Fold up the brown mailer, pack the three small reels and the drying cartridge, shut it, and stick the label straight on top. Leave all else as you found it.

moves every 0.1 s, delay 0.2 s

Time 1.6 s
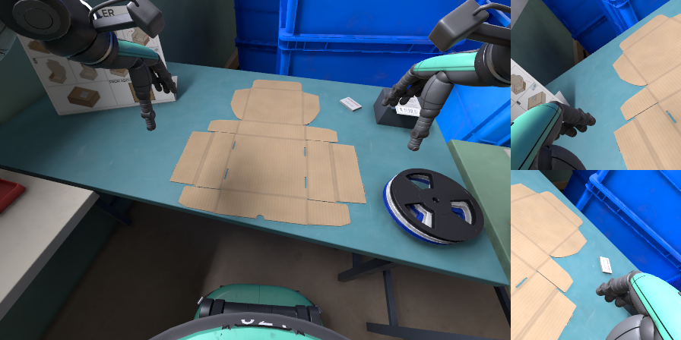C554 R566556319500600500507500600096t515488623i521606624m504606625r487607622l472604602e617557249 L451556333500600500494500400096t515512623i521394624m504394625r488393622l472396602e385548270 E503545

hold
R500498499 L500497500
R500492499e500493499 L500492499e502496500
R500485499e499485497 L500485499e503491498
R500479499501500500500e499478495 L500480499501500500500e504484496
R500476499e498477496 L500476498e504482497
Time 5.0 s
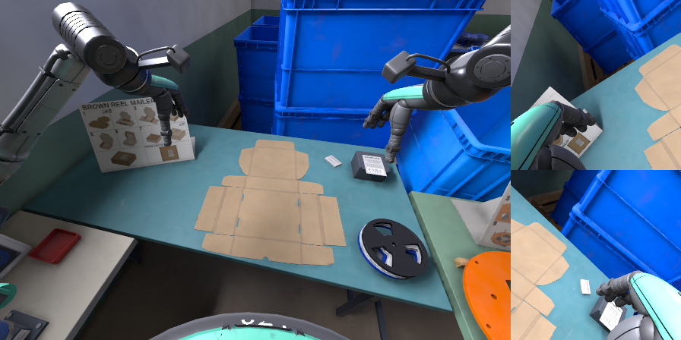C546 R567561333500600500508500600096t515488623i521606624m504606625r487607622l472604602e614561258 L452561348500600501494501400096t515512623i521394624m504394625r488393622l472396602e394559279 E504545

B528542488
B522534490
B515522494
B507510497
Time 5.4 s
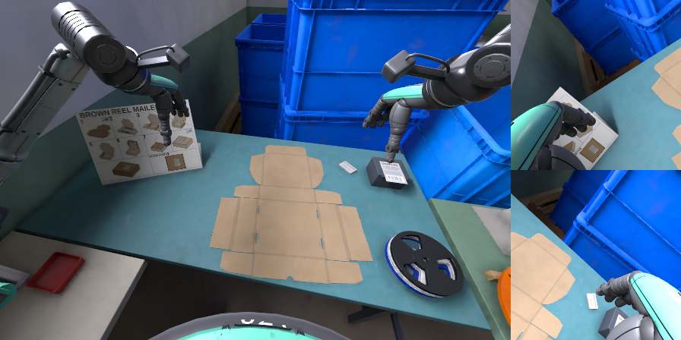C547 R568561333501600499508501600096t515488623i521606624m504606625r487607622l472604602e617561256 L453562348501600500494500400096t515512623i521394624m504394625r488393622l472396602e396559277 E503546

hold
hold
hold
hold
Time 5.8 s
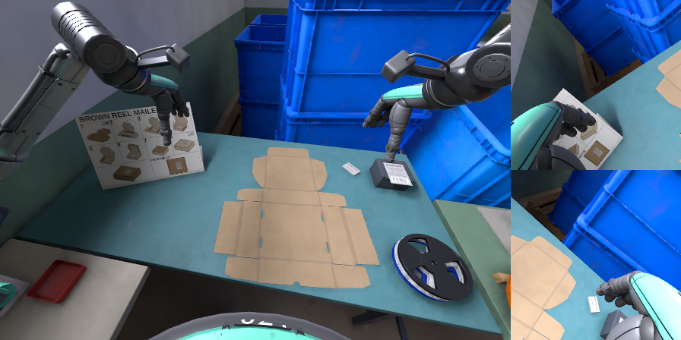C546 R567561333500600499508501600096t515488623i521606624m504606625r487607622l472604602e614561259 L453561348500600500494500400096t515512623i521394624m504394625r488393622l472396602e393559280 E503546

hold
hold
hold
hold
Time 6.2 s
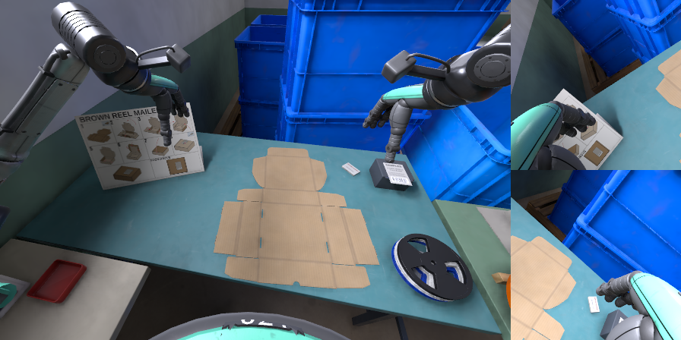C546 R567561333500600499508501600096t515488623i521606624m504606625r487607622l472604602e614561258 L453561348500600500494500400096t515512623i521394624m504394625r488393622l472396602e394559280 E503545

hold
E500502
E496518
E491543
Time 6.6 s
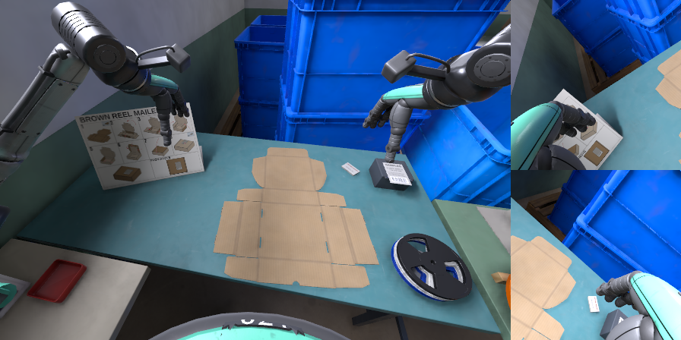C546 R567561333500600499508500600096t515488623i521606624m504606625r487607622l472604602e614561259 L453561348500600500494500400096t515512623i521394624m504394625r488393622l472396602e393559280 E503545

E487565
E487567
E491548
hold
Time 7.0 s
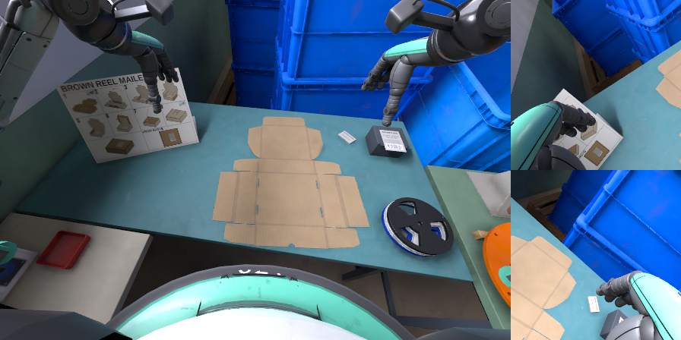C557 R563557339500600499504501600096t515488623i521606624m504606625r487607622l472604602e613558266 L448558349500600500498500400096t515512623i521394624m504394625r488393622l472396602e392555279 E501556

hold
hold
hold
hold
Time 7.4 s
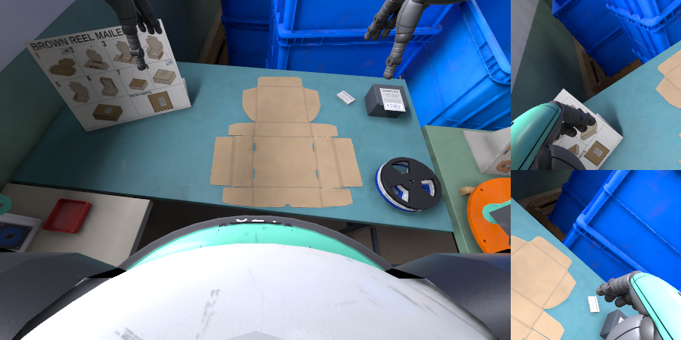C564 R561555343500600499501501600096t515488623i521606624m504606625r487607622l472604602e612556271 L445556350500600500500500400096t515512623i521394624m504394625r488393622l472396602e391553278 E500563

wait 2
Rt518509502i501507497m500503500r500501500
Rt548539497i502520490m500516497r499508497l499502499
Rt560569479i504529482m500529491r498521491l496506496
Rt539589459i505531476m500538481r497526486l492512490
Rt500581455m501530481r496527481l491514487
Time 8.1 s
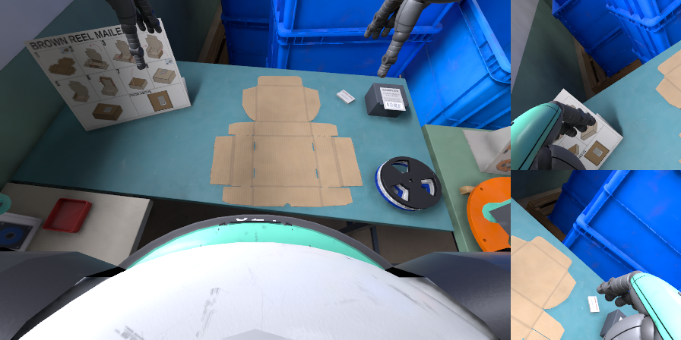C564 R561555343500600499501501600096t535498625i522612622m504611625r487609621l472605602e612556271 L445556350500600500500500400096t515512623i521394624m504394625r488393622l472396602e390553278 E500563

Rt481551469i502510489m501516488r497517486l492514486
Rt480523487m500507493r498510491l495509490
Rt489507497r499505495
Rt494503500
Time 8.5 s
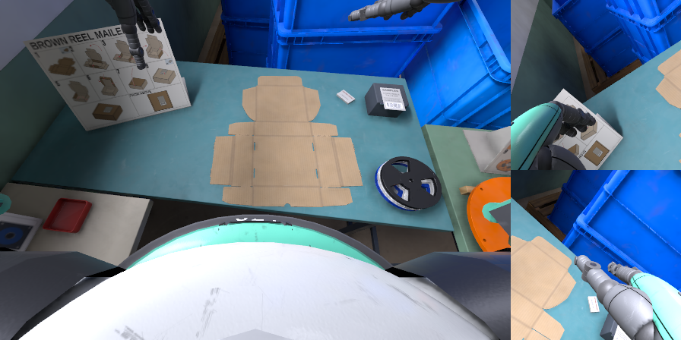C564 R561555343500600499501501600035t568595578i526639602m505650605r483640602l463617592e612556271 L445556350500600500500500400096t515512623i521394624m504394625r488393622l472396602e390553278 E500563

Rt495502500m500501499 Li499500500m500507500r500502500
Rt497501500 Li497500500m500533494r500520501l501508504
Rt499501500 Li495500500m501556473r501552487l503537506
Rt501501499 Li495500500m502552456r502563458l507561486
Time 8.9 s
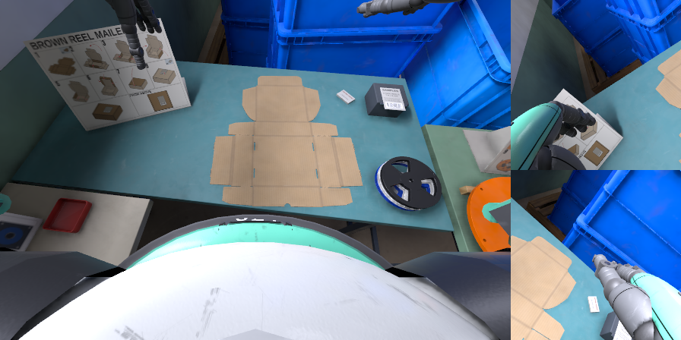C564 R561555343500600499501501600029t556603576i526640601m504653602r482645598l461620589e612556271 L445556350500600500500500400096t515512623i521394624m504395625r488393622l472396602e390553278 E500563

Lm502529460r502544447l506555457
Lm501509477r502516459l505528452
Rt501500499 Lm500503492r501502485l501504471
Lm500500494l500499491
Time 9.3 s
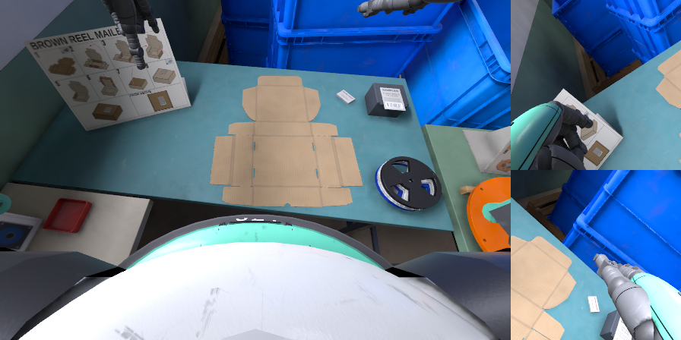C564 R561555343500600499501501600028t556604575i526640601m504653602r482645597l461620589e612556271 L445556350500600500500500400072t515512623i515395624m506455585r489459585l478457590e390553278 E500563

Rt499500500i500503496 Lm500500496r500500498l500500498
Rt499500500 Lr500499497
Lr500499497l500500499
hold
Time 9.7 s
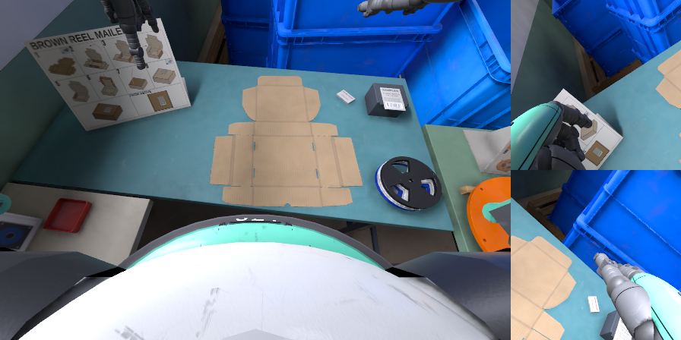C564 R561555343500600499501501600028t557604574i526640601m504653602r482645597l461620589e612556271 L445556350500600500500500400072t515512623i515395624m506457576r490461570l479461561e390553278 E500563

R498513499498495499500 L505509492501503499500t500495502i500511502
R494535498495485497500 L513525479503507499500t500489502i500517500
R490551496493478496500 L519537469504510498500t500489501i500516497
R489556495492477495500l499503497 L521540466504512498500t500489500i500512490
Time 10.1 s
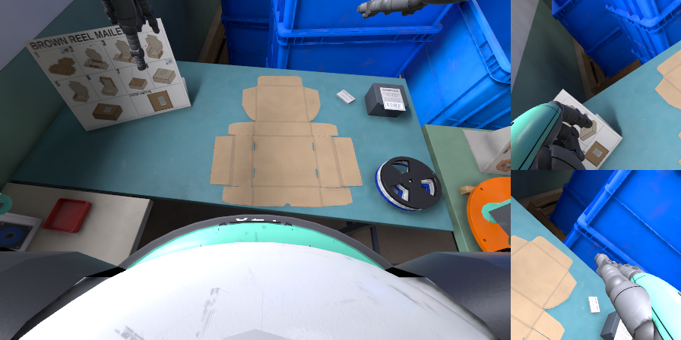C564 R560557342501600498498502600028t555604574i526640601m504653602r482645597l461620589e612556270 L446557349501600501498501400070t515512623i515397624m506457574r490460566l479461560e390554277 E500563

R490557495492477495500 L521541473505512498500t500491496i501511484
R490557496492476496500 L521544486505512497500t500490490i500506490
R489557496492476496500 L522547492504512497500t500488483i500503493
R489557496492477495500 L523550490504512498500t501489489i500501500
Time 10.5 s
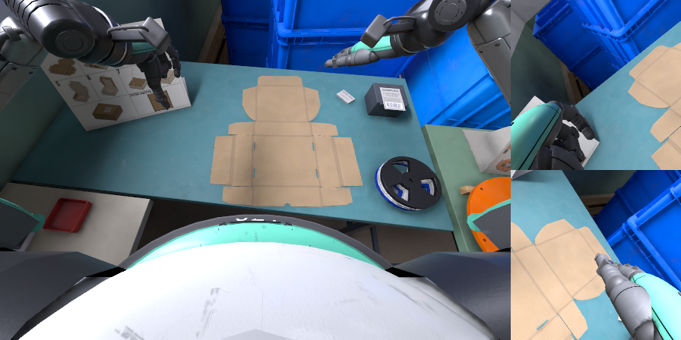C564 R557580341510599488466515593028t555604574i526640601m504653602r482645597l460622586e612561266 L455574337503600508482508402044t515497624i515418616m506457574r490460566l479461560e384558263 E500563

R490557496492477495500l500501499 L523553482505512498500t500489502i502511495m500500498r500500498l500500498
R489556496492476496500 L523554474505512497500t500501501i501501498m501500500r500500499l500499500
R489556495493476496500l500499500 L523552466505511497500t499500499i500501500l501500500
R489556495493477495500l500499501 L522549460505511498500t500503493i499494500m500500501r500500501l500500501
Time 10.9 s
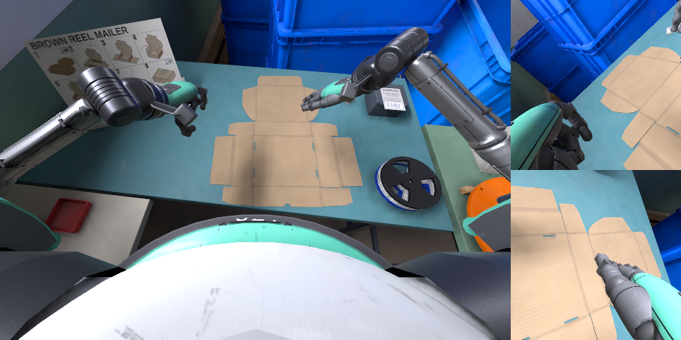C564 R553602339521596482441527576028t555604574i526640601m504653602r482645597l460623585e608567265 L463592333507599512467514406030t516484610i516422610m506457574r490460566l479461560e383564253 E500563

R492543496495482496500 L520537451505512498500i499497500
R496520498498491499500 L517519439505512498500t500501496
L517515440504511498500t500500498
L519526453504511497500
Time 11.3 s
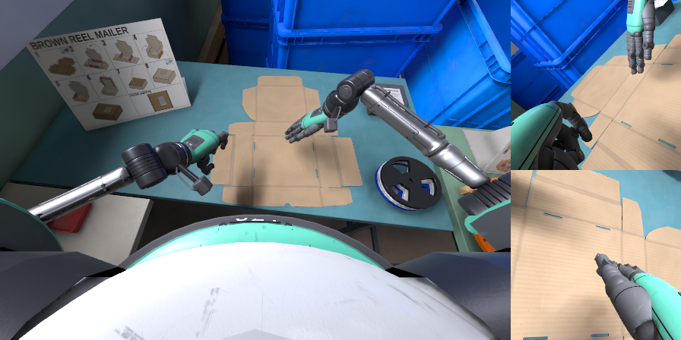C564 R549626337534592480422540548028t555604574i526640601m504653602r482645597l460623585e600573270 L473614318513598517452521415029t516484609i516423608m506457574r490460566l479461559e383567241 E500563

L521537464504512497500
L521541468505512498500
R500500501 L516532475504509499500
Ri501503496 L508515487501505499500
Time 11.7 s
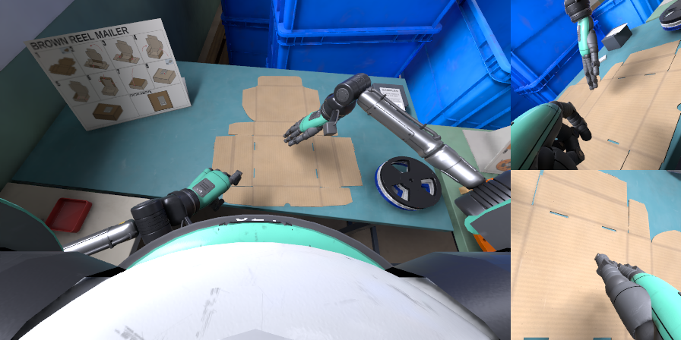C564 R549629337535591481420540544028t555604574i526640601m504653602r482645597l460623586e600573270 L481624296520596521439529426030t516484607i516422608m506457574r490460566l478461560e384567229 E500563

L502503496
hold
hold
hold
